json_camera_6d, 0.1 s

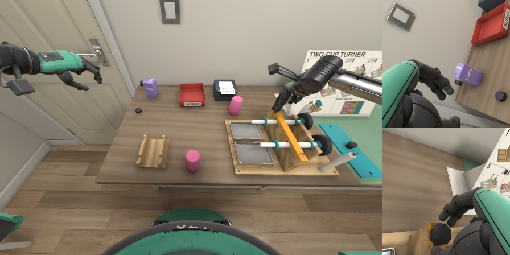R 359 -88 526, -1 61 79, 56 -65 51, 38, tips 15 20 125, 24 73 126, 6 73 125, -10 40 66, -22 39 59. L -349 -155 444, -7 25 97, -69 69 -23, 32, tips 15 -23 124, 23 -70 125, 6 -70 125, -10 -40 66, -22 -39 59. Base. Head 0 46. Camera 494, 0 -62 -78
{"right": {"position": [0.359, -0.088, 0.526], "rotation": [-0.832, -0.446, 0.330, 0.555, -0.654, 0.515], "gripper": 0.038, "thumb": [0.015, 0.020, 0.125], "index": [0.024, 0.073, 0.126], "middle": [0.006, 0.073, 0.125], "ring": [-0.010, 0.040, 0.066], "little": [-0.022, 0.039, 0.059]}, "left": {"position": [-0.349, -0.155, 0.444], "rotation": [0.720, 0.684, -0.121, -0.691, 0.687, -0.226], "gripper": 0.032, "thumb": [0.015, -0.023, 0.124], "index": [0.023, -0.070, 0.125], "middle": [0.006, -0.070, 0.125], "ring": [-0.010, -0.040, 0.066], "little": [-0.022, -0.039, 0.059]}, "base": [0.000, 0.000, 0.000], "head": [0.000, 0.800]}

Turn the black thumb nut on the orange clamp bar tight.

{"right": {"position": [0.359, -0.088, 0.527], "rotation": [-0.945, -0.268, 0.190, 0.328, -0.742, 0.585], "gripper": 0.038, "thumb": [0.015, 0.019, 0.125], "index": [0.024, 0.073, 0.126], "middle": [0.006, 0.073, 0.125], "ring": [-0.010, 0.040, 0.066], "little": [-0.021, 0.039, 0.059]}, "left": {"position": [-0.349, -0.155, 0.444], "rotation": [0.720, 0.684, -0.121, -0.691, 0.687, -0.226], "gripper": 0.032, "thumb": [0.015, -0.023, 0.124], "index": [0.023, -0.070, 0.125], "middle": [0.007, -0.070, 0.125], "ring": [-0.010, -0.040, 0.066], "little": [-0.021, -0.039, 0.059]}, "base": [0.000, 0.000, 0.000], "head": [0.000, 0.799]}
